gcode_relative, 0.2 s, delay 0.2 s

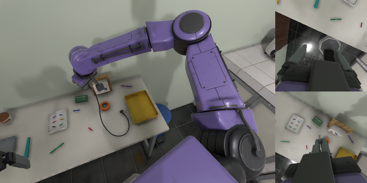R 590 -74 230, 40 9 -91, 42 -90 10, 11. L 379 261 223, 0 0 -100, 0 -100 0, 94. Base. Head -34 52. Camera 112 -42 695, 51 -35 -78, -57 -82 0

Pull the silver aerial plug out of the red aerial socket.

T1 G91 G1 X-12.9 Y-4.1 Z33.7 A-0.4 B1.0 C6.8 S0.0
